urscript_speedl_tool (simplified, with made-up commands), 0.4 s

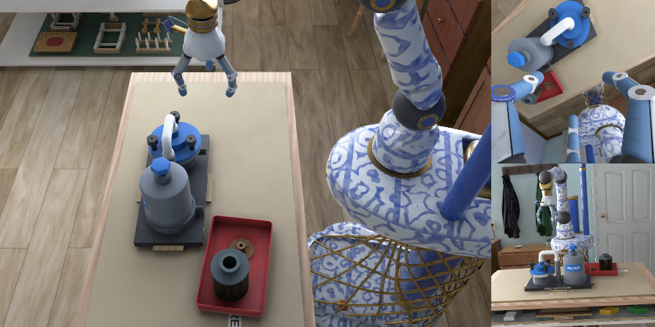R -86 701 789, 0 100 0, 88 1 48, 100, tips 0 -58 146, 50 29 147, -50 29 146. Base. Camera 1874, 0 78 62, 100 0 0

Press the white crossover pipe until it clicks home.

halt
